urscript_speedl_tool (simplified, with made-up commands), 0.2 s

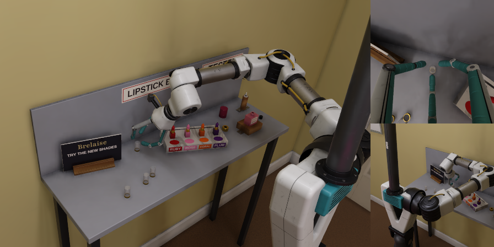R -78 791 1043, -50 80 33, 81 30 50, 36, tips 0 -24 199, 21 12 199, -21 12 199. Base. Camera 858, 6 56 82, 99 -11 0

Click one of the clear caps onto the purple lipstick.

speedl(in_tool([-0.041, 0.022, 0.087, 0.03, -0.02, -0.03]), a=5)
rq_move(204)
set_thumb([0.000, 0.000, 0.000])
set_index([0.000, 0.000, 0.000])
set_middle([0.000, 0.000, 0.000])
set_base([0.000, 0.000, 0.00])
